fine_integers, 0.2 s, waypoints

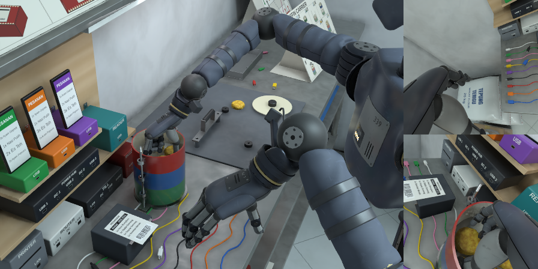R 578 -232 146, -4 26 -97, 99 16 0, 40, tips 15 9 125, 15 85 126, 6 43 74, -10 41 66, -21 39 59. L 475 270 375, 0 0 -100, -100 0 0, 96, tips 15 12 123, 21 -106 124, 4 -106 125, -13 -107 122, -28 -104 102. Base. Camera 575 861 973, -8 -82 -56, -100 8 2
57766,-23172,14594,-19039,-22309,-2555,3965,1481,931,12457,1457,8476,12587,633,4317,7407,-957,4055,6580,-2111,3920,5936,47511,27010,37451,22211,-22202,-14,9600,1509,1199,12309,2107,-10568,12423,400,-10621,12529,-1252,-10689,12155,-2812,-10440,10221,0,0,0

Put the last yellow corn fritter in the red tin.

57766,-23144,18384,-19039,-22308,-2553,3997,1481,964,12456,1457,8378,12587,634,4320,7428,-958,4044,6630,-2081,3927,5958,47419,27102,37496,22212,-22202,-13,9600,1509,1198,12309,2107,-10567,12423,400,-10621,12529,-1252,-10689,12155,-2812,-10440,10220,1,1,0
